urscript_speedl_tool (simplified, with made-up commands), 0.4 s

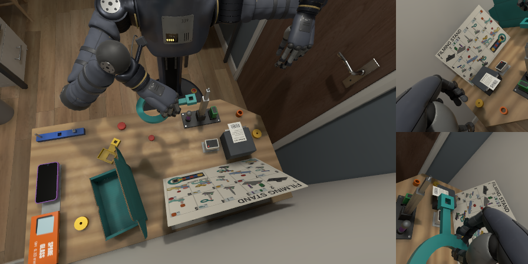R -34 533 281, 7 99 -9, 96 -9 -26, 10, tips 15 32 124, 24 56 125, 6 58 125, -10 42 56, -22 41 51. L 338 452 464, 0 100 0, 11 0 99, 37, tips 15 -21 124, 24 -72 126, 6 -73 126, -10 -40 66, -21 -39 59. Base. Camera 784, 11 92 36, 99 -12 0

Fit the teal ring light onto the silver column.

right: speedl(in_tool([0.133, 0.103, -0.068, 0.15, -0.07, 0.04]), a=5)
right: rq_move(255)
right: set_thumb([0.000, 0.000, 0.000])
right: set_index([0.000, 0.000, 0.000])
right: set_middle([0.000, 0.000, 0.000])
right: set_ring([0.000, 0.000, 0.000])
right: set_little([0.000, 0.000, 0.000])
left: speedl(in_tool([0.000, 0.000, 0.000, 0.00, 0.00, 0.00]), a=5)
left: rq_move(157)
left: set_thumb([0.000, 0.000, 0.000])
left: set_index([0.000, 0.000, 0.000])
left: set_middle([0.000, 0.000, 0.000])
left: set_ring([0.000, 0.000, 0.000])
left: set_little([0.000, 0.000, 0.000])
set_base([0.000, 0.000, 0.000])
